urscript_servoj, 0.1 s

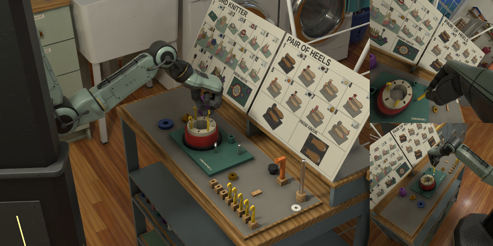R joints 63 5 108 -11 -75 15, 308 -481 191, 0 -5 -100, 20 -98 4, 0, tips 19 46 149, 22 64 150, 8 53 76, -13 51 68. Torso joints 786. Base. Camera -1246 -460 1202, 83 3 -56, 0 -100 -5
servoj([1.0917, 0.0796, 1.8897, -0.1876, -1.3044, 0.2565])
rq_move(255)
set_thumb([0.019, 0.046, 0.149])
set_index([0.022, 0.064, 0.150])
set_middle([0.008, 0.053, 0.076])
set_ring([-0.013, 0.051, 0.068])
set_torso([0.786])
set_base([0.000, 0.000, 0.0000])

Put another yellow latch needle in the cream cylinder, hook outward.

servoj([1.0959, 0.0877, 1.8504, -0.0572, -1.2452, 0.0959])
set_thumb([0.020, 0.057, 0.145])
set_index([0.024, 0.052, 0.146])
set_base([0.000, 0.000, -0.0002])
